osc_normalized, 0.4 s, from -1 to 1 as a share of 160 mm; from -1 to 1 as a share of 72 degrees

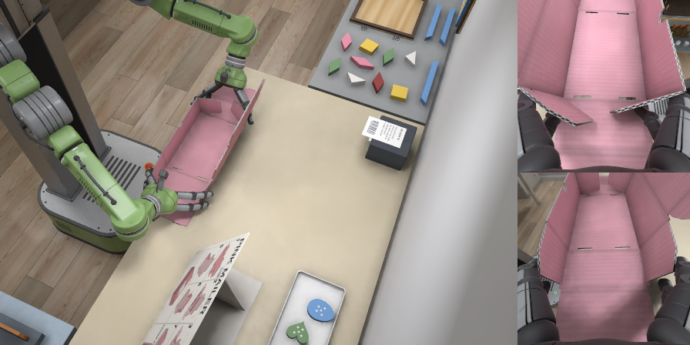R 526 -179 28, -1 79 -62, 100 1 0, 126, tips 18 -89 137, 18 97 132, -18 90 137, -18 -90 137. L 527 105 27, 1 -65 -76, -100 -2 0, 126, tips 18 92 136, 18 -98 133, -18 -61 144, -18 57 144. Base. Camera 971 -721 1179, -19 50 -85, 92 39 2

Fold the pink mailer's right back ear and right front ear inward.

[-0.001, -0.029, 0.024, 0.000, 0.000, 0.000, -1.00, 0.000, -0.033, -0.026, 0.000, 0.000, 0.000, 0.000, -0.080, 0.042, 0.000, 0.086, 0.042, 0.000, 0.000, 0.000, 0.000, 0.000, 0.000, -1.00, 0.000, 0.000, 0.000, 0.000, 0.000, 0.000, 0.000, 0.000, 0.000, 0.000, 0.000, 0.000, 0.000, 0.000, 0.000]
